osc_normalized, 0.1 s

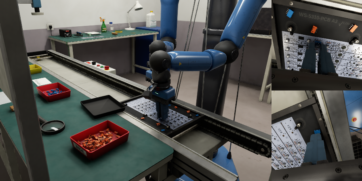R 331 -107 804, 0 0 -100, -94 33 0, 0. L 488 32 805, -12 2 -99, -17 -98 0, 11. Base. Camera 1154 443 1215, -72 -59 -37, -64 77 0

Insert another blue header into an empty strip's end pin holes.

[-0.003, -0.007, -0.008, 0.000, 0.000, 0.000, 1.00, 0.000, 0.000, 0.000, 0.000, 0.000, 0.000, 0.99, 0.000, 0.000, 0.000]
